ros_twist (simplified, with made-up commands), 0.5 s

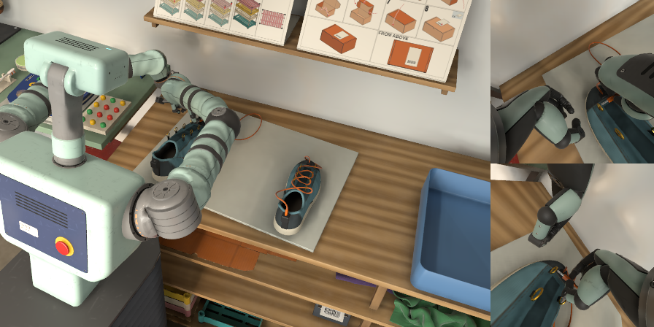R 652 14 83, -4 -20 -98, 100 -3 -3, 0, tips 15 31 91, 16 46 92, 5 38 53. L 657 92 80, -43 -38 -82, -89 4 45, 5, tips 15 -27 91, 15 -52 91, 5 -37 62. Base. Camera -445 -619 1123, 66 28 -70, 43 -90 5

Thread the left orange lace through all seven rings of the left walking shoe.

right_twist: {linear: {x: -0.003, y: 0.016, z: -0.019}, angular: {x: 0.31, y: 0.03, z: 0.11}}
right_gripper: {position: 0.000}
right_thumb: {thumb_x: 0.003, thumb_y: 0.003, thumb_z: -0.004}
right_index: {index_x: 0.002, index_y: -0.001, index_z: -0.002}
right_middle: {middle_x: 0.000, middle_y: 0.000, middle_z: 0.000}
left_twist: {linear: {x: -0.002, y: -0.029, z: -0.004}, angular: {x: 0.06, y: 0.00, z: 0.00}}
left_gripper: {position: 0.005}
left_thumb: {thumb_x: 0.000, thumb_y: 0.000, thumb_z: 0.000}
left_index: {index_x: 0.000, index_y: 0.000, index_z: 0.000}
left_middle: {middle_x: 0.000, middle_y: 0.000, middle_z: 0.000}
cmd_vel: {linear: {x: 0.000, y: 0.000}, angular: {z: 0.000}}
